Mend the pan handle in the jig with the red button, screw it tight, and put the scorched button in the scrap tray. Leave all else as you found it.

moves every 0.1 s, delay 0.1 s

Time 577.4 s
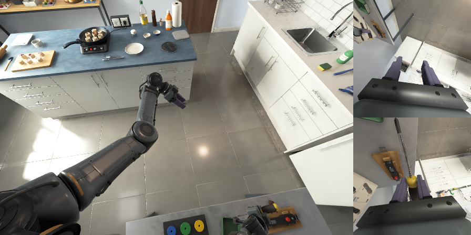C560 R613722223555582516484492598027e524652151 L511670366572566478500532595052e469621295

R530514441497521515500
R530513442497521515500
R529513443496521515500
R526513447497520514500
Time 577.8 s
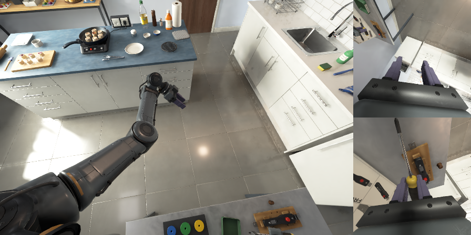C560 R626728197537593497517497598027e528654157 L511670366572566478500532595052e469621295

R521518458498516510500
R514525470498511507500
R508532484498506504500
R504534494
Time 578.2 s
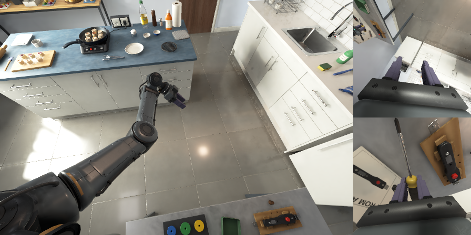C560 R631738187527596490531501595027e535657164 L511670366572566478500532595052e469621295

R500529499
R499522500
R501512500
hold
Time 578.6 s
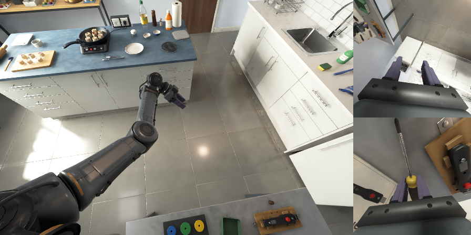C560 R632742191527596490530501595027e539651170 L510664369572566479499532595052e468615297

hold
hold
hold
R499507500
R499513500501500500500
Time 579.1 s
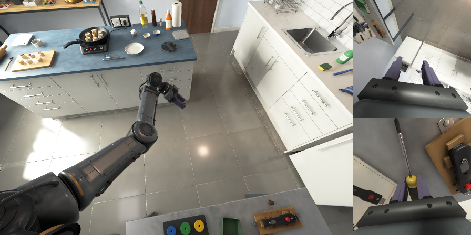C560 R631750186527596490531501595027e539657167 L511670366572566478500532595052e469621295

R499513501
R500511501
R500508500
R500506500500500500519
